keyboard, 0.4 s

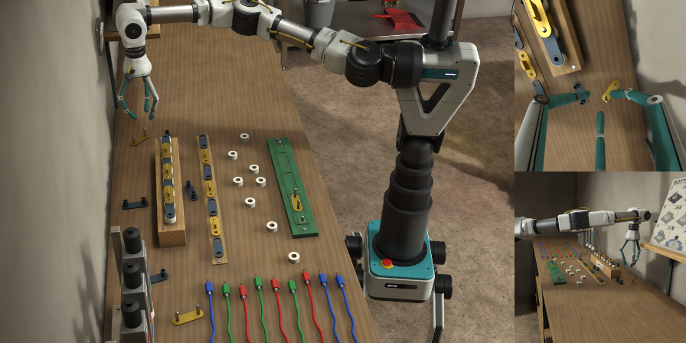R -350 1072 1678, 2 100 -1, -80 2 61, 42, tips 0 -28 200, 24 13 200, -24 14 199. Base. Camera 1185, 0 61 79, 100 0 0

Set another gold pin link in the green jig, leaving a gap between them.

> a17 f45 w11 e1 x1
